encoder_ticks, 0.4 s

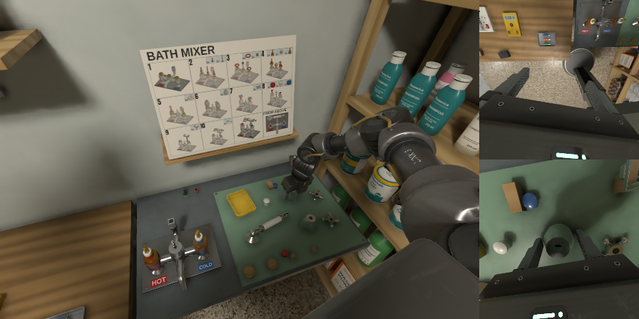R joints 74 48 -120 69 -39 0 -62, 540 -496 21, 15 -1 -99, -5 -100 0, 66. L joints 152 37 -122 123 -72 44 147, 400 271 531, 0 0 -100, -39 -92 0, 110. Torso joints 930. Base. Head -27 43. Camera 124 -38 767, 65 -33 -69, -46 -89 0
2888,2599,677,2828,1608,2048,1345,66,3777,2465,657,3449,1233,2554,3717,110,930,0,0,2048,1738,2542

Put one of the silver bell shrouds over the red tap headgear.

2890,2600,678,2832,1607,2046,1346,42,3777,2465,657,3449,1233,2554,3717,110,930,0,0,2048,1739,2542
